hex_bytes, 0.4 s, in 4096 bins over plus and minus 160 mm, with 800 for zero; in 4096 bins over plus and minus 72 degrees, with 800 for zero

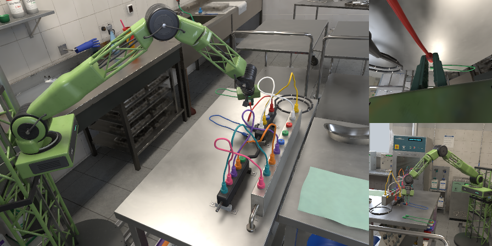R 259 773 1348, 16 88 44, -98 11 14, 12. Base. Camera 829, -6 53 85, 99 12 0

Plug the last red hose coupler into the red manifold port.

B0F8C94008449A553EFF2800800800
